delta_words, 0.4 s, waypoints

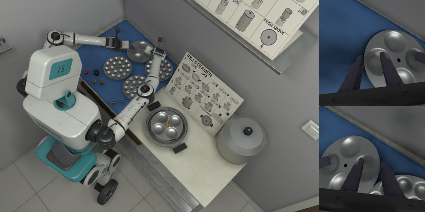R 43 1521 1198, -12 77 62, 92 33 -22, 39. L -104 1523 1235, 39 77 50, 92 -33 -21, 39. Base. Camera 2394, 5 88 46, 100 -6 0

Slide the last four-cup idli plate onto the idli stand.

R left 10 up 35 near 6 tipleft 1 close 1 L right 7 up 37 near 11 cw 1 tipright 1 close 1 B500500500
